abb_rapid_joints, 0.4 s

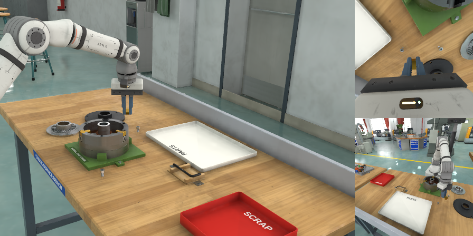R joints -17 37 73 5 66 131, 673 213 82, 5 11 -99, -90 44 0, 11. Torso joints 347. Camera 98 -1075 580, 49 80 -35, 86 -51 4
MoveAbsJ [-17.4,36.8,73.1,5.5,65.6,131.4], vmax, fine, tool0;
g_MoveTo 11.0;
Set_torso [346.9];

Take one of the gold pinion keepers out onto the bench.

MoveAbsJ [-18.3,45.9,66.3,7.5,61.2,131.0], vmax, fine, tool0;
g_MoveTo 0.0;
